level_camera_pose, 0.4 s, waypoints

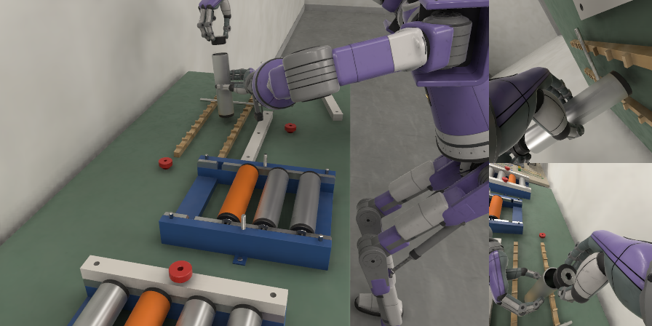R -75 291 1221, 8 98 -16, -74 -5 -67, 40, tips 15 19 124, 24 74 125, 6 75 125, -11 43 56. L -55 428 1188, -88 16 45, -47 -10 -88, 42, tips 17 -18 125, 21 -75 126, 3 -74 125, -12 -74 121. Base. Camera 1345, 0 51 86, 100 -1 0
R481573555508598484426495433040t500500500i500500500m500500500r500500500 L486607547412516545453490412042t500500500i500500500m500500500r500500500 B500500500

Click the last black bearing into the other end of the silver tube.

R479579555510598486425498434026t502520496i499489498m500489497 L486611547412515545453489412027t499476494i500513498m501507498r500502500
